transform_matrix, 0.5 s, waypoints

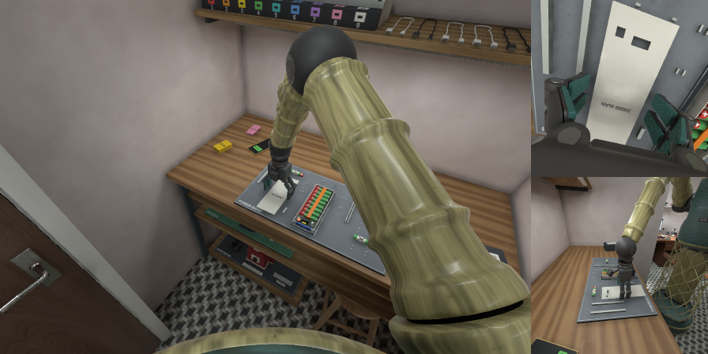R 845 -114 34, -4 -1 -100, -58 -82 3, 97. Base. Camera 133 -6 796, 72 -5 -69, -7 -100 0
matrix: 0.816 -0.576 -0.042 0.845 -0.577 -0.817 -0.009 -0.114 -0.028 0.032 -0.999 0.034; gripper: 0.097
base: 0.000 0.000 0.000

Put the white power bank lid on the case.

matrix: 0.813 -0.582 -0.035 0.844 -0.582 -0.813 -0.010 -0.114 -0.023 0.029 -0.999 0.026
